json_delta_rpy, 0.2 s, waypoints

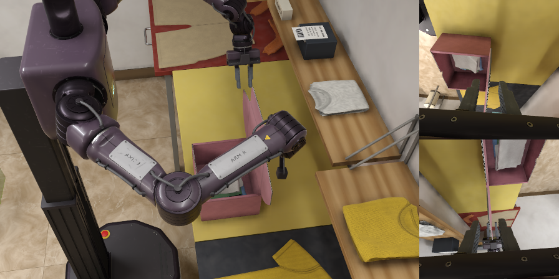R 558 -142 416, 1 71 -71, -100 1 0, 30. L 561 211 302, -1 -50 -87, 100 -1 0, 30. Base. Camera 272 -982 1397, 9 65 -75, 99 -14 -1

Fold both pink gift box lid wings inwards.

{"right": {"position": {"x": -0.1, "y": 15.5, "z": -11.8}, "grip": 0.25}, "left": {"position": {"x": -0.3, "y": -5.7, "z": -8.9}, "rotation": {"roll": 0.1, "pitch": -0.1, "yaw": 0.1}, "grip": 0.25}, "base": {"forward": 0.0, "left": -0.1, "turn_left": 0.0}}
